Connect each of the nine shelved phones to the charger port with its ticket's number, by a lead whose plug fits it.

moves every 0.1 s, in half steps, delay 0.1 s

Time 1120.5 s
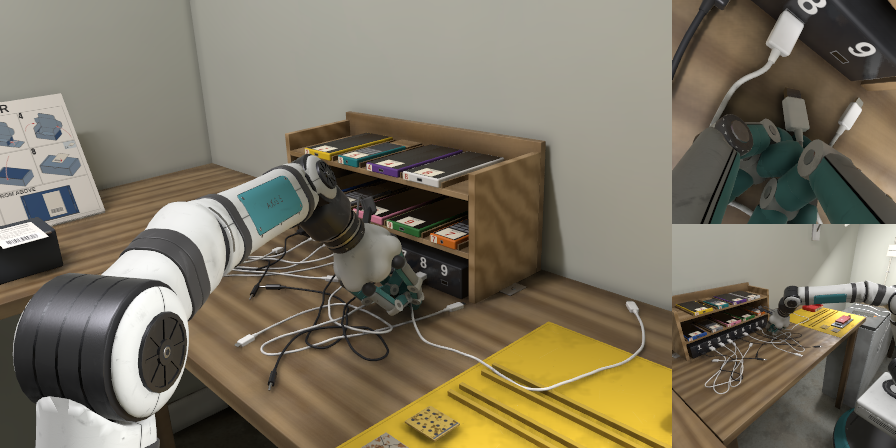C520 R517611470552582525536506407002t500496641i480507591m506508647r513503616l510492616e453559358

R494498494
R497498496
Rt500501499
hold
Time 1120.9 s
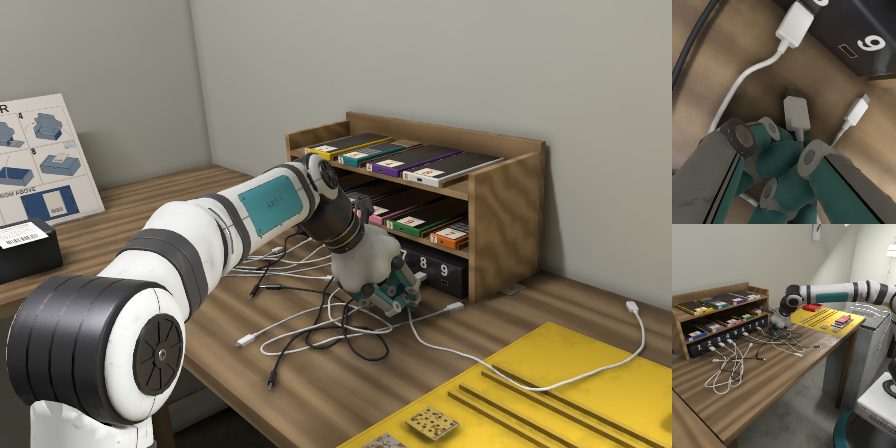C520 R516611469549583526539506408002t500496642i480507591m506508647r513503616l510492616e453558356

Rt500501500r497485484l506514483
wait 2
Rt500501500r497485485
hold
Rt500501500
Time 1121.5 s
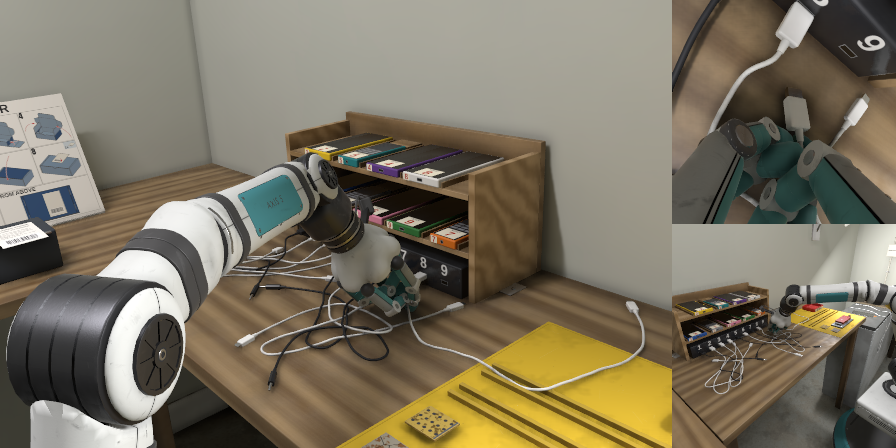C520 R516611469549583526539506408002t500496642i479507590m506508647r513503616l510492615e453558356

hold
Rt500493501m506508501
Rt500482504
Rt500482504m506508501
Rt500482502m506508500
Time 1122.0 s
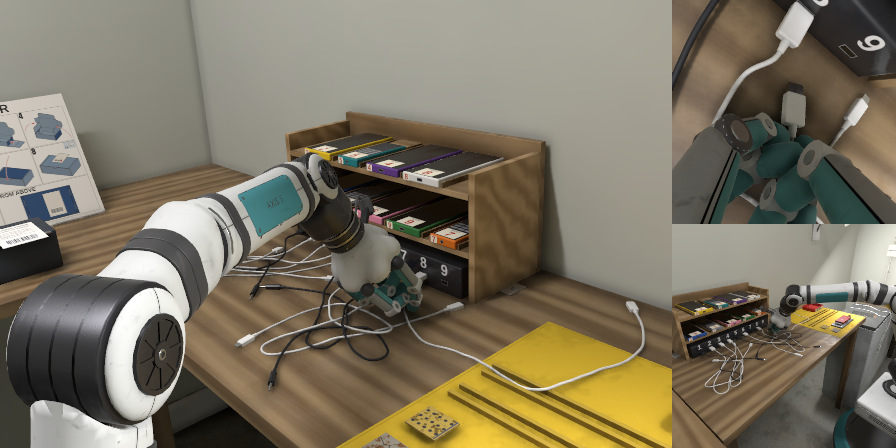C520 R516611469549583526539506408014t500485645i479507590m510514647r513503616l510492615e453558356

Rt500482501m506508499
Rt500482500
Rt500488499
Rt500499497
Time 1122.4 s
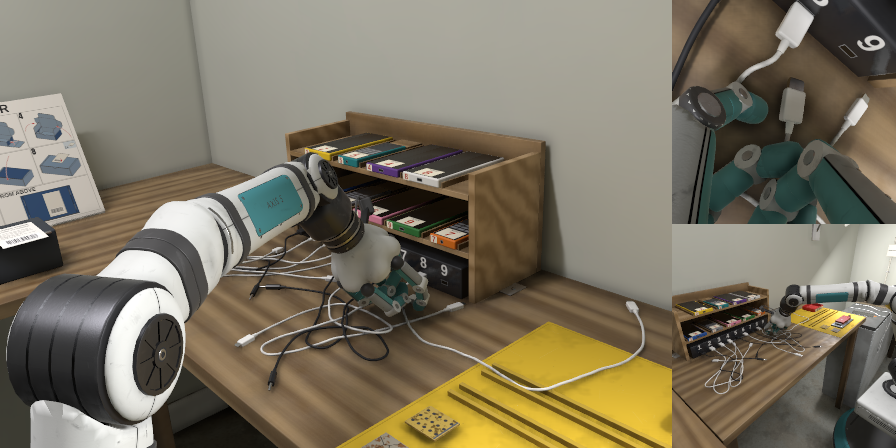C520 R516611469549583526539506408033t500465646i479507590m515521647r513503616l510492615e453558356

Rt500505496
Rt500507496
Rt500505497
Rt500503498
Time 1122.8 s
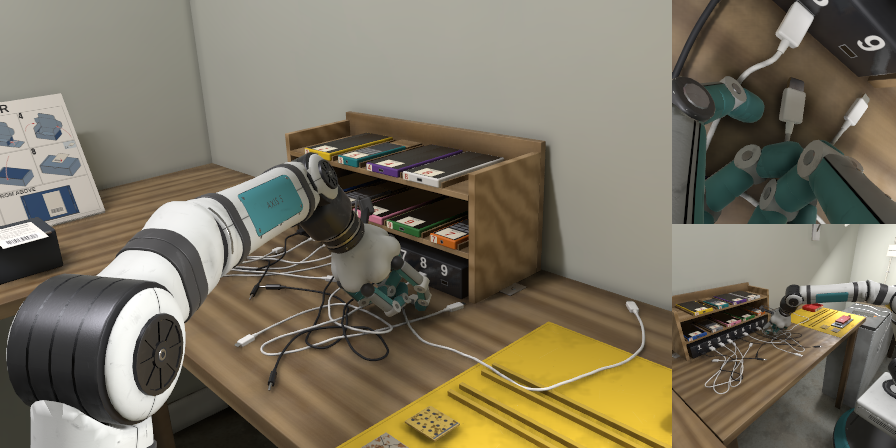C520 R516611469549583526539506408034t500466642i479507590m517523647r513503616l510492615e453558356

hold
R499496497
R499490497
R499482497501498503500t500500501
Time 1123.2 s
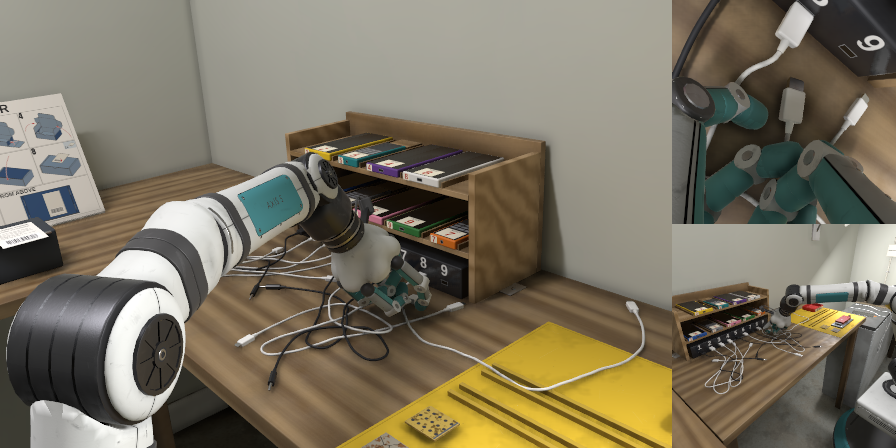C520 R516611469549583526539506408032t500469640i479507590m517523647r513503616l510492615e453558356

R497474496501490507500t500499501
R497468494502484513500t500499501
R496466491503478515500t500498501
R496468491502474517500t500498502
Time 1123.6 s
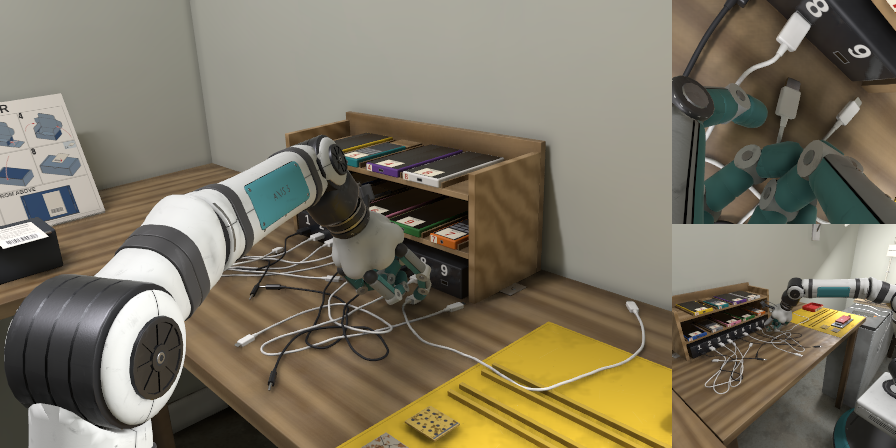C520 R515606469541586531546509412033t500468642i479507590m517523647r513503616l510492615e453558355

R496472491500476516500
R497480494500482512500t500498502
R497490496501492507500t500498502
R498496499501498503500t500497502
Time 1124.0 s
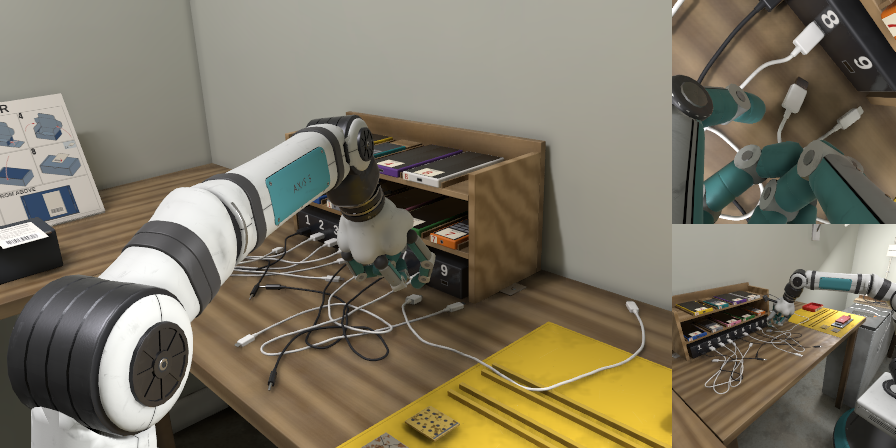C520 R514601468527589536558515420035t500465644i479507590m517523647r513503616l510492615e455558353

hold
Rt500498501
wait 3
Re500492500
R499498497e498484499
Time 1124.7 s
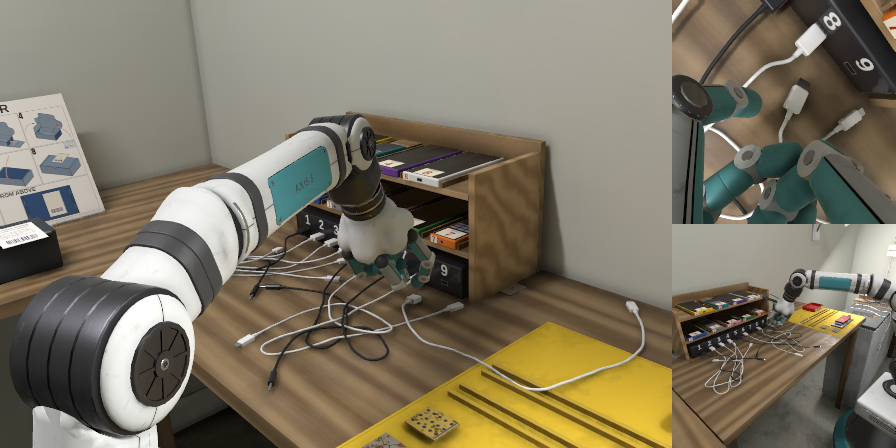C520 R514601468526589536558515420037t500462646i479507590m517523647r513503616l510492615e455558353

Re499480497
Re498478499
R499500497e498472499
Re498468499
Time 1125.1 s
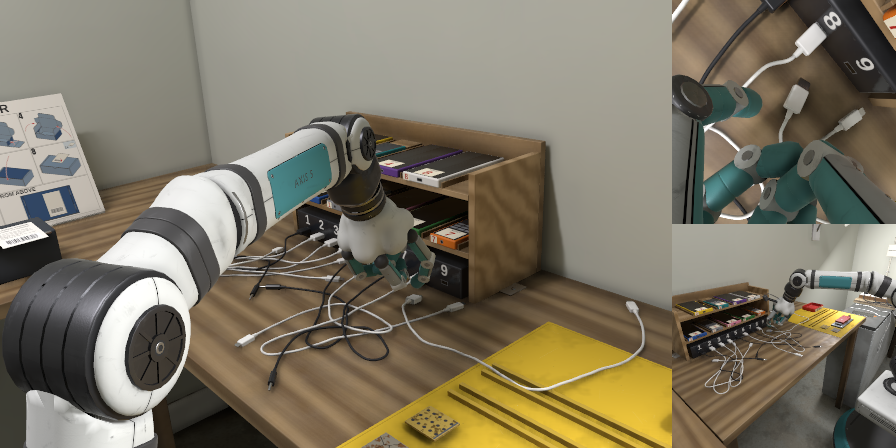C520 R514601468526589537558515420037t500462646i479507590m517523647r513503616l510492615e455552353

Re500466500
Re500464500
Re500462500
Re500460500
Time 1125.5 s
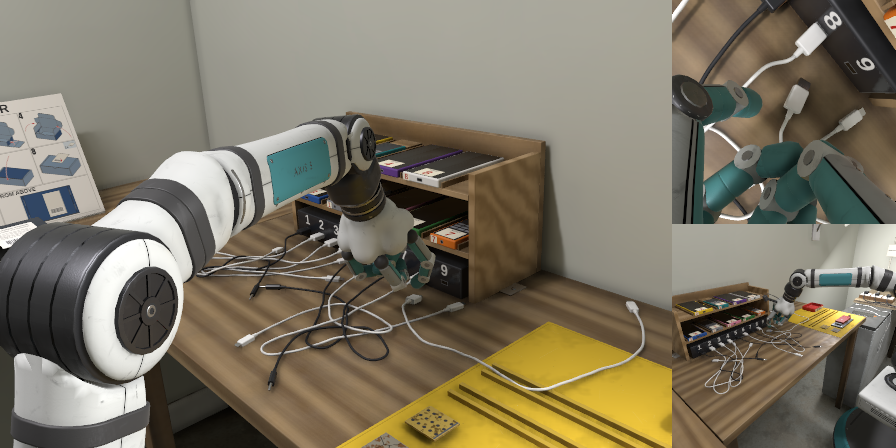C520 R514601468526589536558515420037t500462646i479507590m517523647r513503616l510492615e455544352

Re501460503
Re501460503
Re503460504
Re502460505
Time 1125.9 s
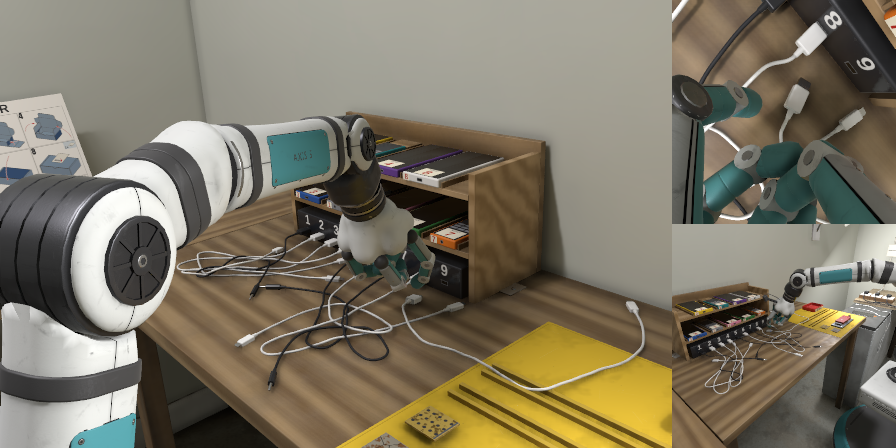C520 R514601468526589536558515420037t500462646i479507590m517523647r513503616l510492615e455537353

Re502460505
Re503460506
Re503460506
Re502462508
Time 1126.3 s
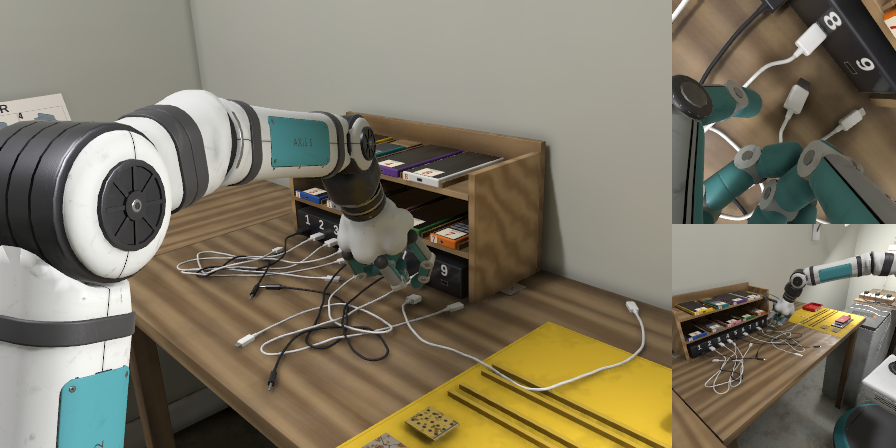C520 R514601468526589536558515420037t500462646i479507590m517523647r513503616l510492615e455528353

Re504464509
Re504464509
R499496497e504464509
Re504464509
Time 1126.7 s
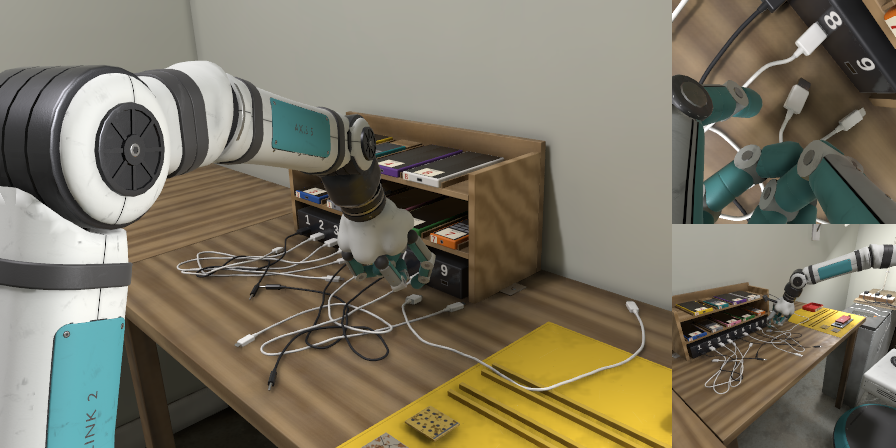C520 R514601468526589536558515420037t500462646i479507590m517523647r513503616l510492615e456520355

Re504470509
Re502476508
Re503482506
Re502484505
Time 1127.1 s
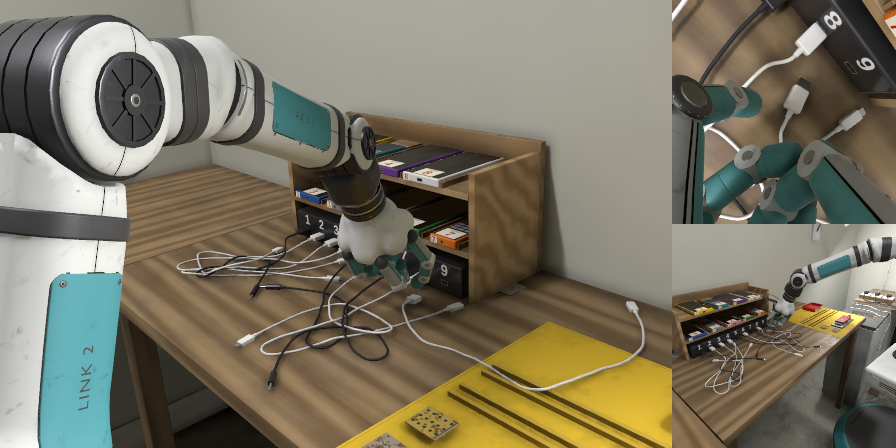C520 R514601468526589536558515420037t500462646i479507590m517523647r513503616l510492615e457513357

hold
R499494497e501492503
Re501494503
hold
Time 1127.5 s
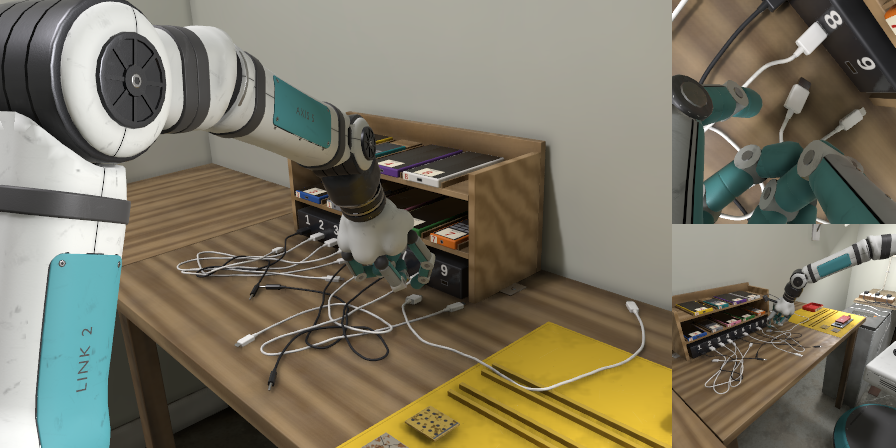C520 R514601468526589536558515420037t500462646i479507590m517523647r513503616l510492615e457511358

hold
hold
R503480499499498502500
R504460500496498503500
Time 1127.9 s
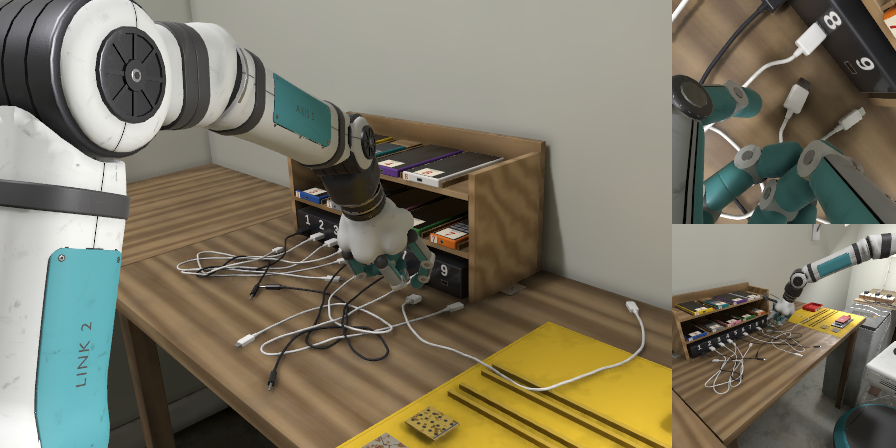C520 R514601468526589536558515420037t500462646i479507590m517523647r513503616l510492615e457510358

R507438499493496505500
R509424500490494506500
R509418500489494508500
R509418500489496508500
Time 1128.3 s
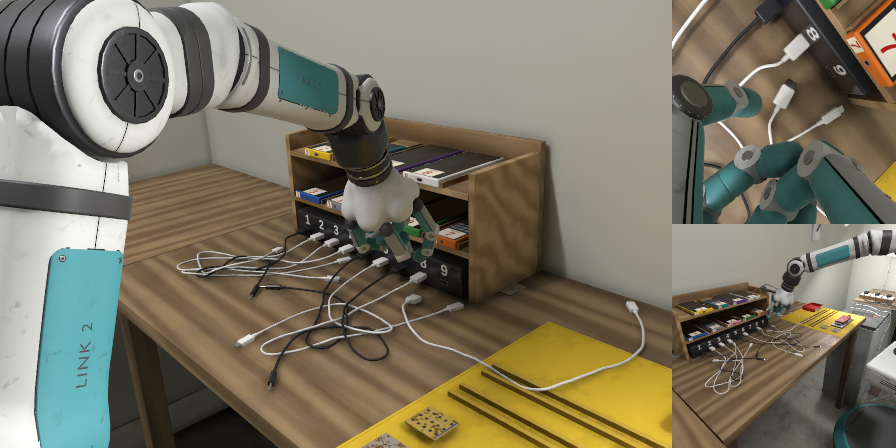C520 R516587468522592532561513421037t500462646i479507590m517523647r513503616l510492615e459511358

R511416501492496507500
R511420501492494507500
R507436499493496505500
R505454498494498503500
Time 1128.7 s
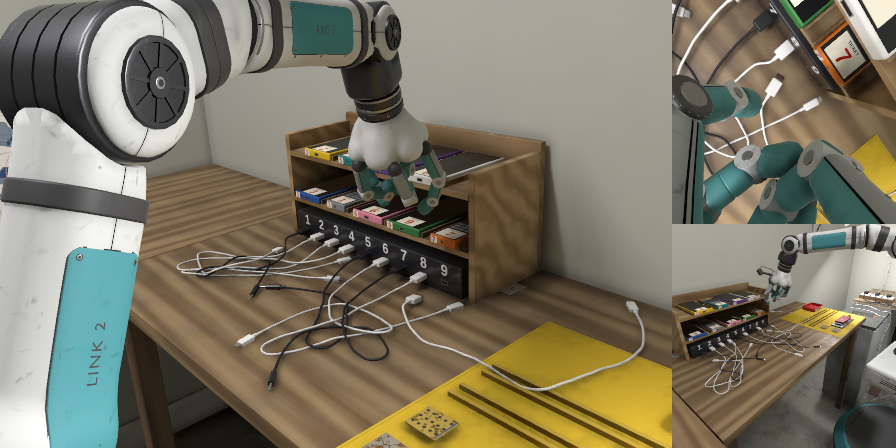C520 R518571469516595526563511423037t500462646i479507590m517523647r513503616l510492615e461512361

R503474499
R501490498
hold
hold
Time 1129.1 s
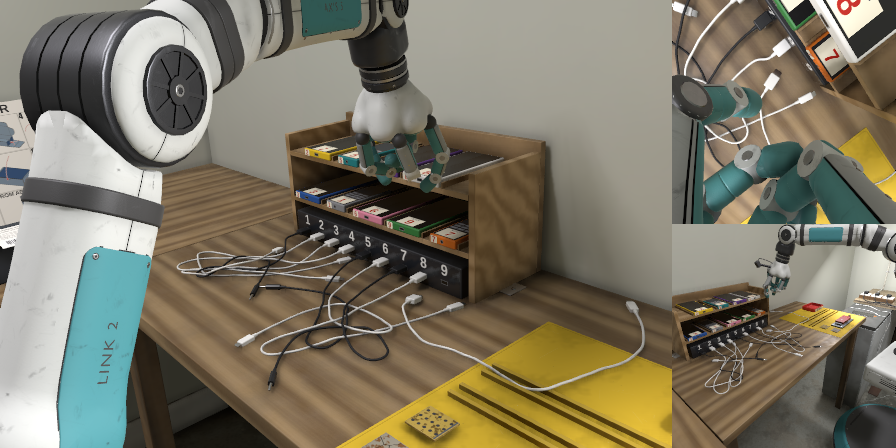C520 R519565469514596524563510423037t500462646i479507590m517523647r513503616l510492615e462514364

Rt500504492i533489550m507510496r481506509l468501529
Rt500507487i595469560m505507492r470522517l402480531
Ri633456531m502503488l379470510
Rt500503494m497496490
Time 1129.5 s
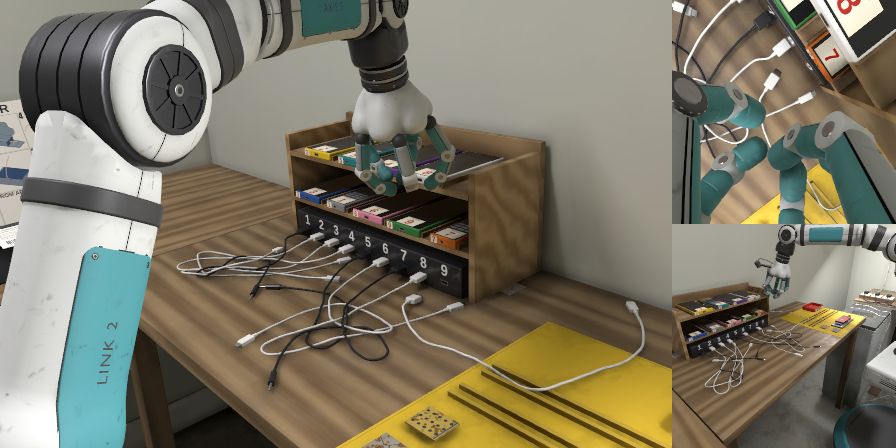C520 R519565469514596524563510423040t500468636i524491648m520528641r493516630l458485652e462514364

Rt500501498m497496494
Ri519494486l486496489
Rl495499496
Rr499500500l499499499
